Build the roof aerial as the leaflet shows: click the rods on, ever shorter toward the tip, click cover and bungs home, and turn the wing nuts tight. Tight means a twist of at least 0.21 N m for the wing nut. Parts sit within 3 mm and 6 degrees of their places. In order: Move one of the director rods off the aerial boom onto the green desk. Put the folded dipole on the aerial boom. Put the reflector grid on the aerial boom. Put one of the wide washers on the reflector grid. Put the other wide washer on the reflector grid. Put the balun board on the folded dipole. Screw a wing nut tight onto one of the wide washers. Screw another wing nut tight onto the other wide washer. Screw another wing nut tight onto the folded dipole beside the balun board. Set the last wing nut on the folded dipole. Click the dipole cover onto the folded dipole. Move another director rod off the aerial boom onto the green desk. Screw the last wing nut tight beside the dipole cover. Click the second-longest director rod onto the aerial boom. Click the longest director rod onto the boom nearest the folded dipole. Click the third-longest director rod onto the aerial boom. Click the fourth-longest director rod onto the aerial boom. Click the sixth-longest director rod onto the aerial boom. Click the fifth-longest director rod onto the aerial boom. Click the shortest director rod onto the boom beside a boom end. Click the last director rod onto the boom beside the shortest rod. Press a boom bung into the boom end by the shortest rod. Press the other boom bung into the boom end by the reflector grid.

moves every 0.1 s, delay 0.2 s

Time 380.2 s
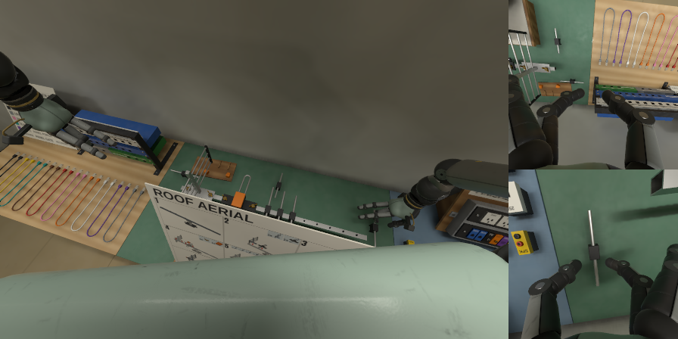C559 R629691303486598482405493532036t500473645i523602629m500526646r477602629e639562269 L373609336500600500404500527026t500523644i523398629m500479647r477398629e363526265

hold
hold
hold
hold
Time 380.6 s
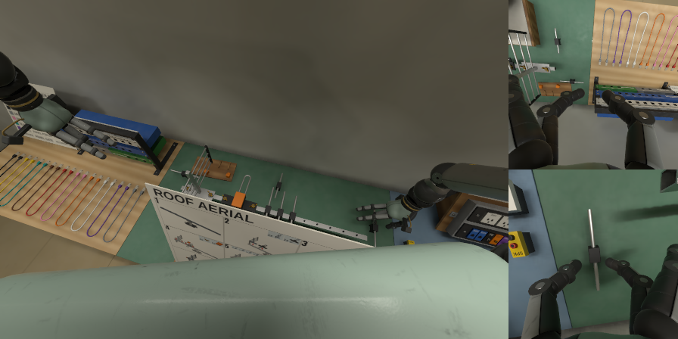C559 R629694302487598483405493531036t500473645i523602629m500526646r477602629e638563270 L373609336500600500404500527026t500523644i523398629m500479647r477398629e363526265

hold
R499499499
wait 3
R499504499
R498510499t500501500m500499500
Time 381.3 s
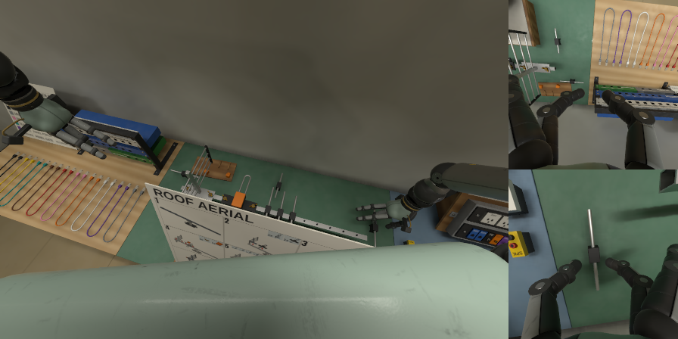C559 R629693302487598483405493531036t500473645i523602629m500526646r477602629e638563270 L373609336500600500404500527026t500523644i523398629m500479647r477398629e363526265

R497514499500499500500t500502500m500496499
R497515498t500510498i500496503m500485496r500499502
R498514497501499500500t500502500i500501500m500498500r500501500
R498512496t500504500m500498501
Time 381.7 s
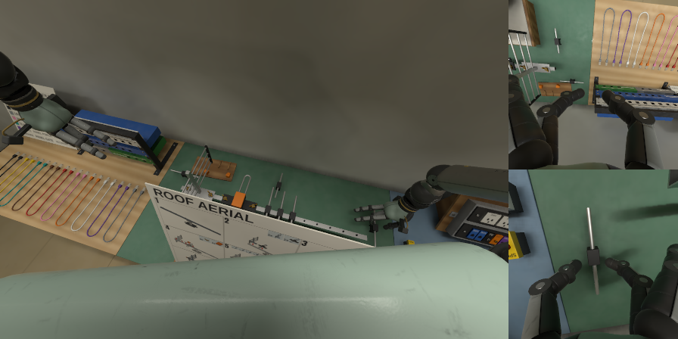C559 R628697302487598483405493531034t500473645i523602629m500525646r477602629e637565272 L373609336500600500404500527026t500523644i523398629m500479647r477398629e363526265

R499507497t500503501m500500502
Rm500497501
Rt500504500m500496500
Rt500504500m500495500
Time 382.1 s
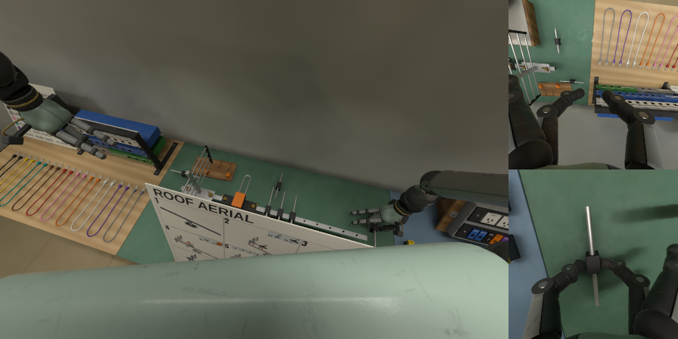C559 R628703301487598483405492530024t500478644i523602629m500520646r477603629e636568274 L373609336500600500404500527026t500523644i523398629m500479647r477398629e363526264

Rt500503499m500495498
Rt500516493i500496503m500475488r500497502
R500498499t500528485i500494505m500459473r500494505
R500493499t500534480i500494505m500453466r500494505
